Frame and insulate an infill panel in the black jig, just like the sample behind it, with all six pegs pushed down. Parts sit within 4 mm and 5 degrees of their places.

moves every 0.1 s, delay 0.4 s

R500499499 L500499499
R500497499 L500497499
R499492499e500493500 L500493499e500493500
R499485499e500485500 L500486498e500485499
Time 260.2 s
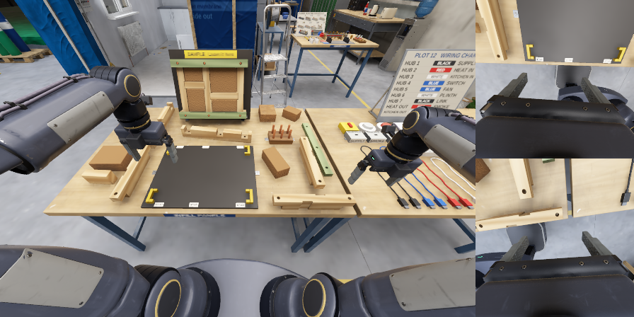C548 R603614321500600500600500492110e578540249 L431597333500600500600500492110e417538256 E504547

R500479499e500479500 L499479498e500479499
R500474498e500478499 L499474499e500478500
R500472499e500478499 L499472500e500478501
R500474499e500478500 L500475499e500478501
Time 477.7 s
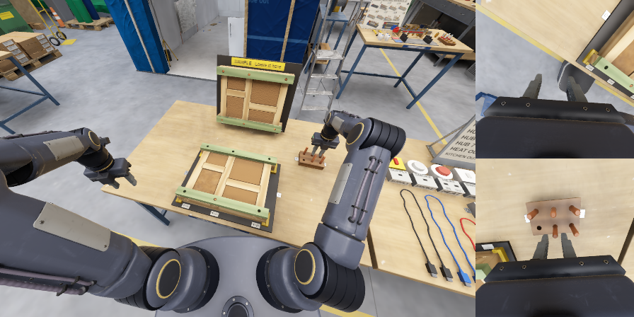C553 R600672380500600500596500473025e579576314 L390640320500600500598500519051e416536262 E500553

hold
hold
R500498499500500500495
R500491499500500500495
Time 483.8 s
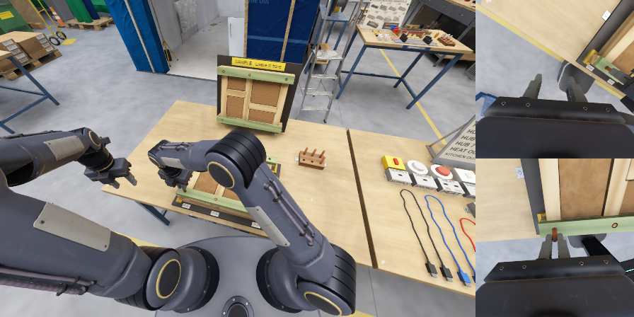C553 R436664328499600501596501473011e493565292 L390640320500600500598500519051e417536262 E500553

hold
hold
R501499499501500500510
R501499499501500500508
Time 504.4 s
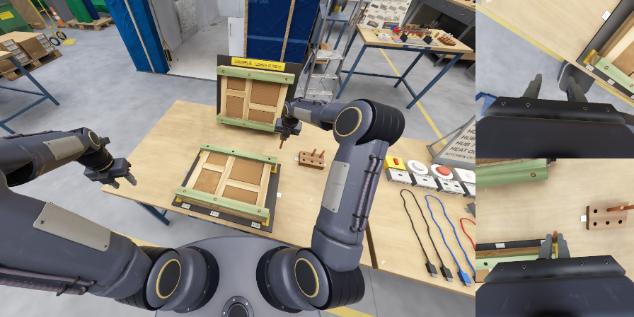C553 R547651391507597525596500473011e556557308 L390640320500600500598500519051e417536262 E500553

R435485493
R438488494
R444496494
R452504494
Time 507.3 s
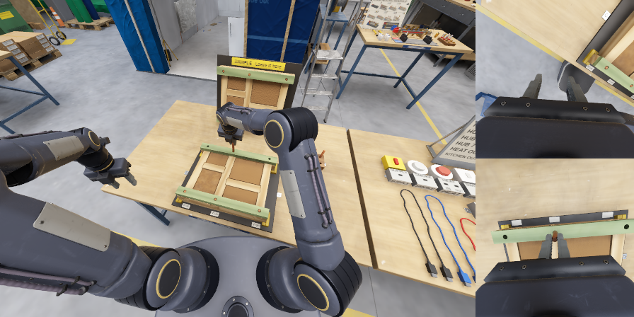C553 R490657386507597524596500473011e524565313 L390640320500600500598500519051e417536262 E500553

R501517499
R501511499
R501505499
hold
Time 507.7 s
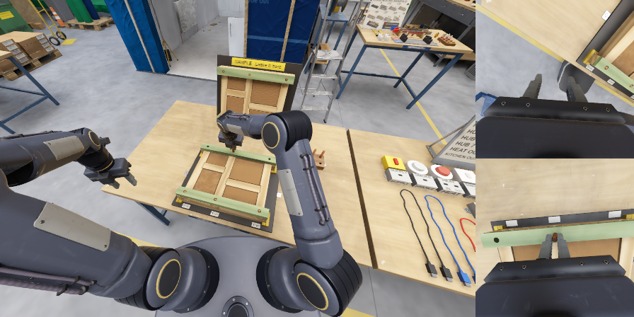C553 R490666386507597525596500473011e523569315 L390640320500600500598500519051e417536262 E500553

hold
R501499499500499500510
R501499499500499500508
hold
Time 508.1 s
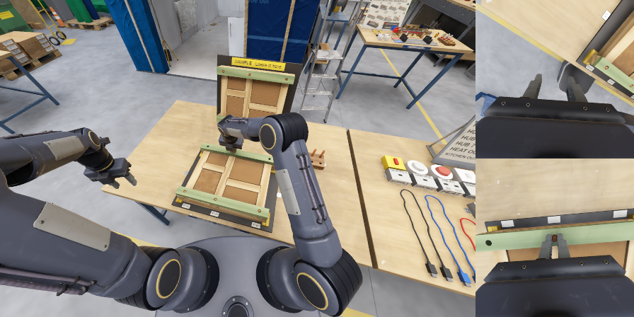C553 R490670386507597524596500473011e522571316 L390640320500600500598500519051e417536262 E500553

hold
R501498499
R501494499
R501490499500500501488
R501490501
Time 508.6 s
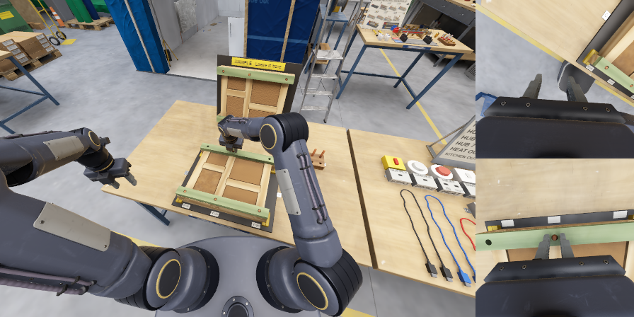C553 R490670386507597524597500474019e523571316 L390640320500600500598500519051e417536262 E500553

R502493503
R502496503
R502500500
R501505499
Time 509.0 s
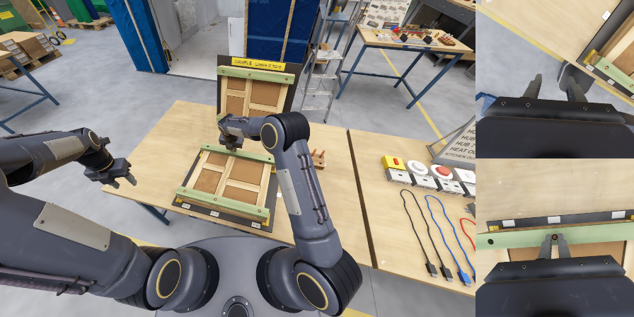C553 R490667386506597524597501474003e524569316 L390640320500600500598500519051e417536262 E500553

R501509499
R501510499
R501507499
R501503499
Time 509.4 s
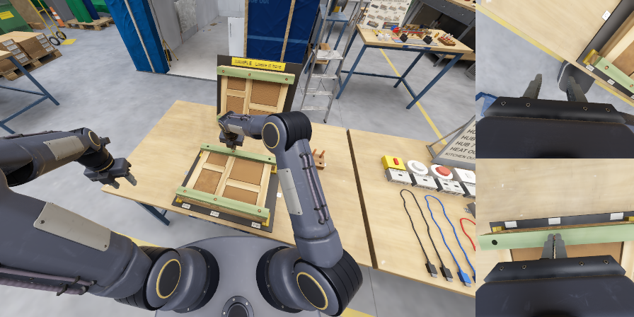C553 R490666388506597524597501474003e524570316 L390640320500600500598500519051e417536262 E500553

R502499499501500500522
R504493499
R508486499
R523483499501500499500
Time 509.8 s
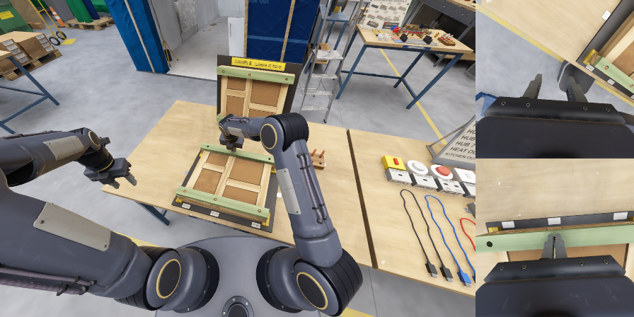C553 R490670387506597524597501474003e523572317 L390640320500600500598500519051e417536262 E500553

R541483500502500499500
R557486500503501499500
R564490500504501499500
R567494500504500499500
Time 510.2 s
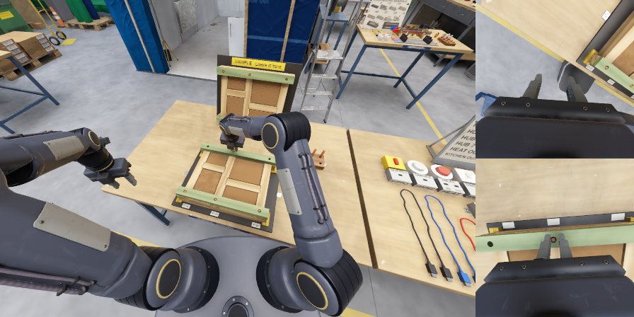C553 R493667387506597525597501474025e526568315 L390640320500600500598500519051e417536262 E500553

R568496500504500499500
R569496499504500499500
R568496499504500499500
R567496500504500499500
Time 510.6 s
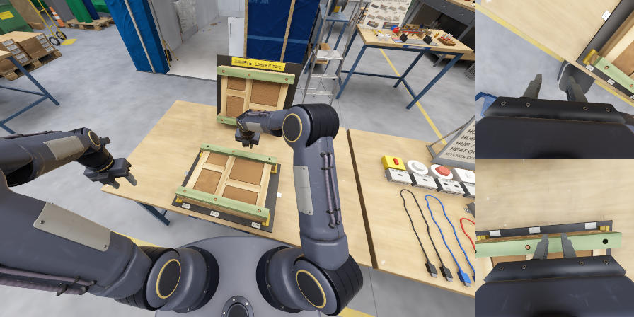C553 R516662388508595530596500473025e540559311 L390640320500600500598500519051e417536262 E500553

R567496500504500498500
R566496500504500498500
R567495500504501499500
R568495500504501499500
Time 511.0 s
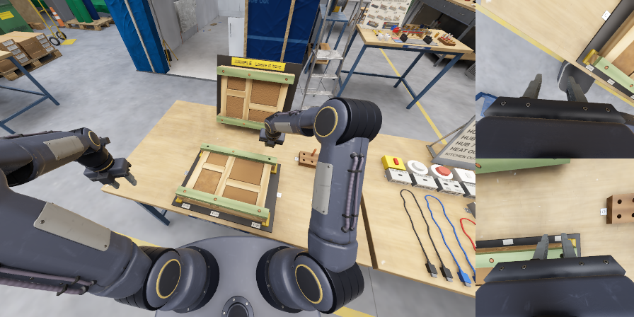C553 R544660388509593535596501474025e555556307 L390640320500600500598500519051e417536262 E500553

R567497499504500499500
R565500500504500499500
R560504500504500499500e536514492
R545511500503500499500e528516497
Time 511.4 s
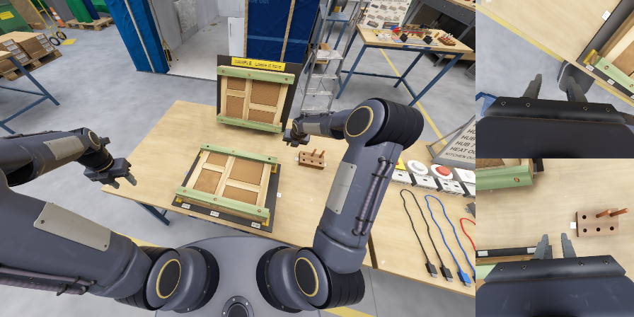C553 R572659388511591540596500473025e570556303 L390640320500600500598500519051e417536262 E500553

R526518499502500499500e517515503
R511518499e507511507
R503514499
R500507499
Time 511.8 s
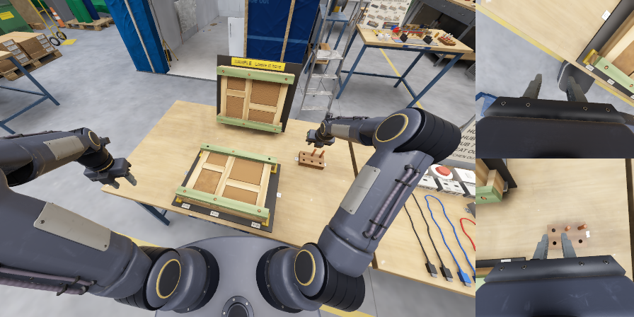C553 R598660388512588545596500473025e584561299 L390640320500600500598500519051e416537262 E500553

R499503499
hold
hold
hold
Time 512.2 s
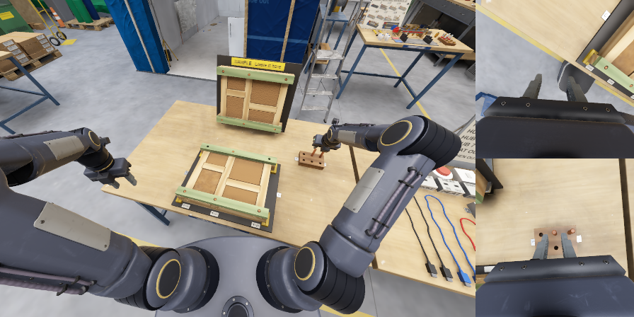C553 R603667388513588546596500473025e586564301 L390640320500600500598500519051e416536262 E500553

hold
hold
R499499499
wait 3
R500503501
R500508503
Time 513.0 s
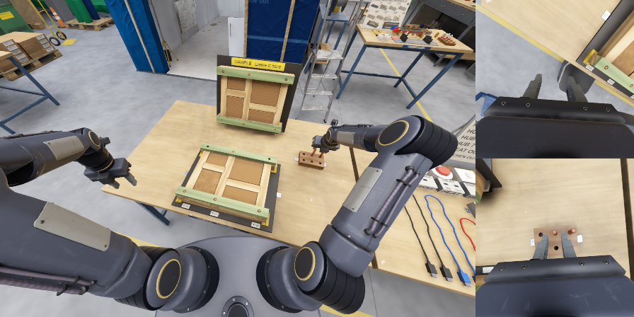C553 R602667388513588546596500473025e585564302 L390640320500600500598500519051e416536262 E500553

R501514505
R502516507
R502513507
R501509504501500500481
hold
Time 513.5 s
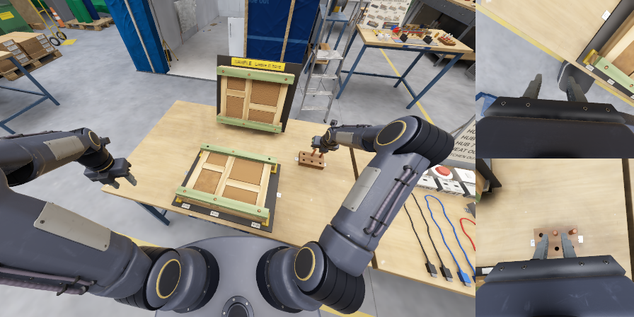C553 R603670389513588546596500473025e586567304 L390640320500600500598500519051e417536262 E500553

hold
R500499500
hold
hold
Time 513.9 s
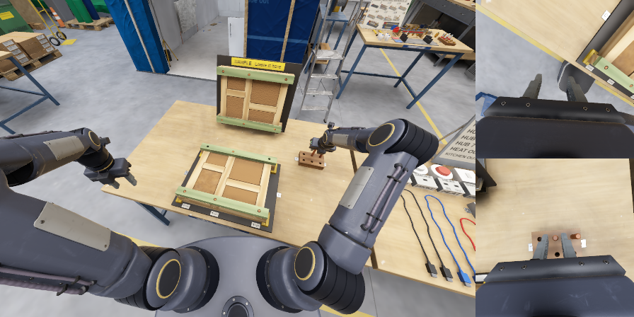C553 R603675391513588546596500473025e586571307 L390640320500600500598500519051e416536262 E500553

R499498499500500500495
R500491499500500500495
R499483499
R496475499500499501500
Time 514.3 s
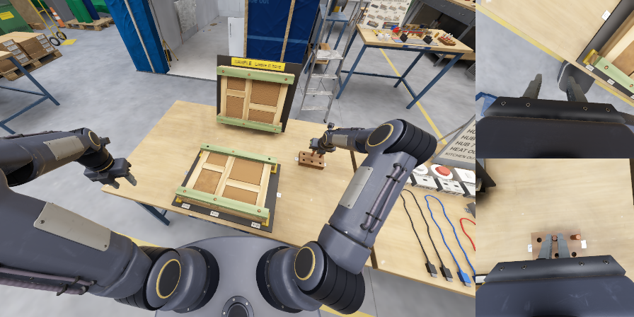C553 R603675392513587547596500473011e586571307 L390640320500600500598500519051e416536262 E500553

R489470499500498501500
R468469500500495501500
R449474500500492500500
R436481501500490499500
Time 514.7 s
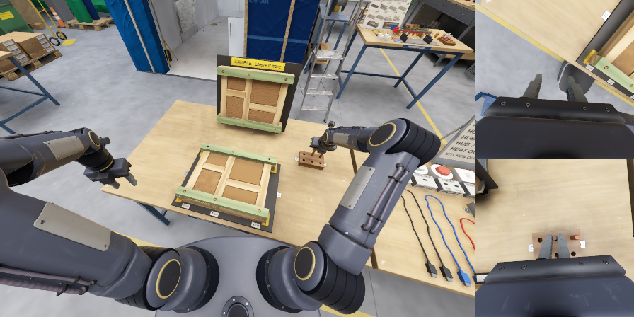C553 R603671391513588546596500473011e586568304 L390640320500600500598500519051e416536262 E500553

R431485501500490500500
R427487501500489500500
R429488501500489500500
R429489501500489500500
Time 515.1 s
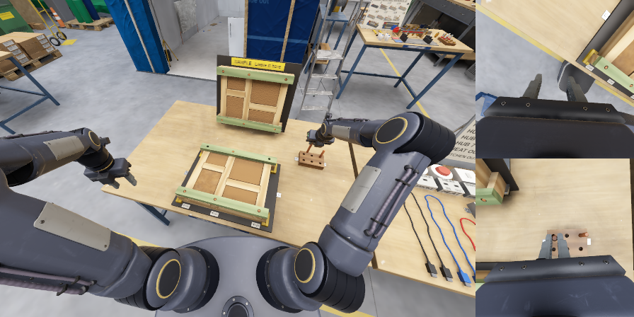C553 R588659392509588548598500482011e578559302 L390640320500600500598500519051e417536262 E500553

R429489500500490500500e475497505
R428488500500489500500e476499506
R429487501500489501500
R428488501500489501500
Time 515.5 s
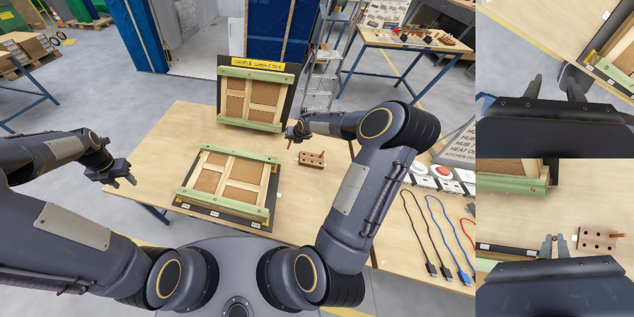C553 R558654393502587548600500497011e566555303 L390640320500600500598500519051e417536262 E500553

R430489500500489500500
R429488500500489500500
R429487501500489500500
R428488501500489500500
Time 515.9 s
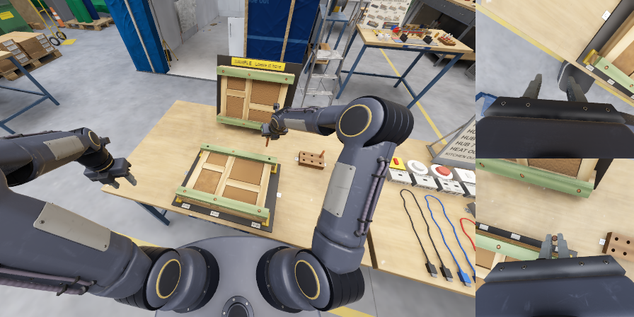C553 R528649394494588548599500513011e555555306 L390640320500600500598500519051e417536262 E500553

R429488500501489501500
R428488500501489501500
R431490500501489500500
R436496500500490500500
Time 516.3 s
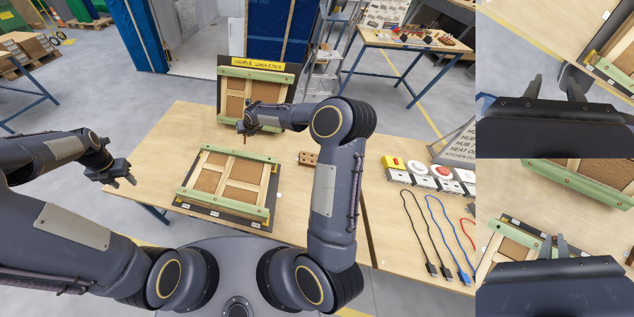C553 R498644395487588546596500528011e542558310 L390640320500600500598500519051e417536262 E500553

R442503499500491501500
R463512500501494501500
R484518499
R498518499
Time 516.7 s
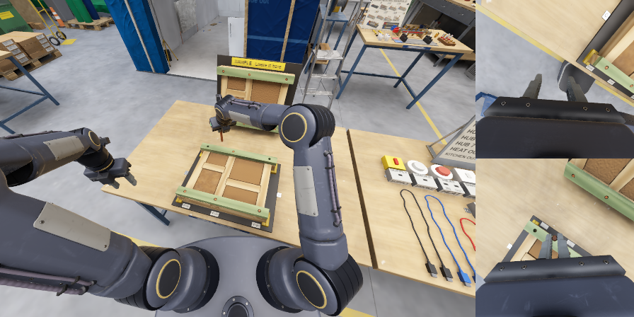C553 R468641396480588543590499543011e526566314 L390640320500600500598500519051e417536262 E500553

R501515499
R502509499
hold
hold
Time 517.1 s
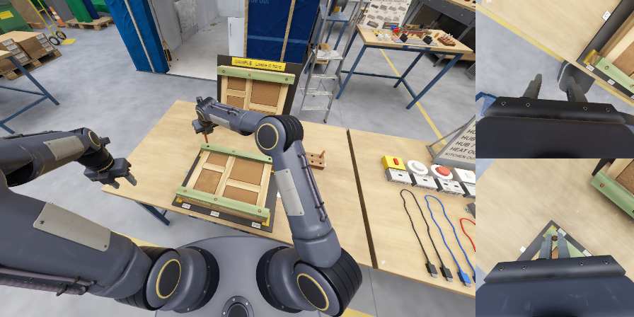C553 R454646396476587542587500549011e520573316 L390640320500600500598500519051e417536261 E500553

hold
hold
hold
hold
